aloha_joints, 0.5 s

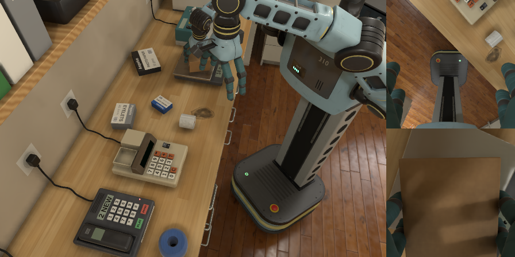R joints 93 114 -99 133 -106 96 41, 258 -483 98, -10 -24 -97, -92 38 1, 95, tips 18 -55 131, 19 56 132, -19 58 132, -19 -58 132. L joints 142 -10 -130 43 -23 103 -49, 475 -16 416, 0 0 -100, 0 -100 0, 112, tips 19 66 131, 19 -66 131, -19 -66 131, -19 66 131. Torso joints 656. Camera 831 438 920, -32 -54 -78, -86 51 0
[2.482, -0.166, -2.264, 0.759, -0.409, 1.799, -0.849, 1.00, 0.019, 0.066, 0.131, 0.019, -0.066, 0.131, -0.019, -0.066, 0.131, -0.019, 0.066, 0.131, 1.617, 1.995, -1.724, 2.314, -1.857, 1.677, 0.709, 0.85, 0.018, -0.055, 0.131, 0.019, 0.056, 0.132, -0.019, 0.058, 0.132, -0.019, -0.058, 0.132, 0.656]

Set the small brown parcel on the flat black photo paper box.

[2.484, -0.163, -2.264, 0.764, -0.409, 1.798, -0.848, 1.00, 0.019, 0.066, 0.131, 0.019, -0.066, 0.131, -0.019, -0.066, 0.131, -0.019, 0.066, 0.131, 1.649, 1.804, -1.688, 1.923, -1.855, 1.604, 0.257, 0.72, 0.018, -0.045, 0.133, 0.019, 0.040, 0.134, -0.019, 0.043, 0.135, -0.019, -0.043, 0.135, 0.656]
